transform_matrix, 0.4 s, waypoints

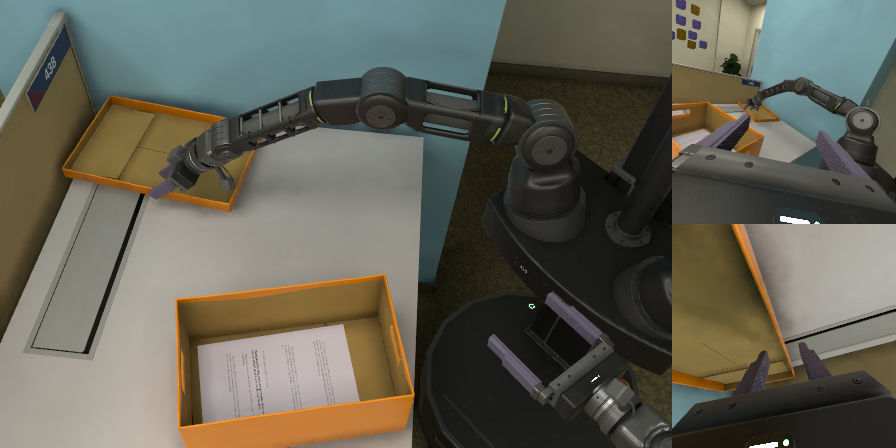R 601 -772 53, 42 -55 -73, 80 60 0, 50. L 394 51 341, -7 -100 -7, -100 6 7, 110. Camera 964 257 1264, -40 -46 -80, -78 63 3
right matrix: -0.438 0.797 0.417 0.601 0.580 0.605 -0.546 -0.772 -0.687 0.003 -0.726 0.053; gripper: 0.050
left matrix: 0.067 -0.996 -0.066 0.394 -0.075 0.061 -0.995 0.051 0.995 0.072 -0.071 0.341; gripper: 0.110

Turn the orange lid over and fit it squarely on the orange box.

right matrix: -0.435 0.796 0.421 0.606 0.573 0.605 -0.552 -0.780 -0.694 0.001 -0.720 0.026; gripper: 0.026
left matrix: 0.066 -0.996 -0.067 0.394 -0.074 0.062 -0.995 0.051 0.995 0.071 -0.070 0.341
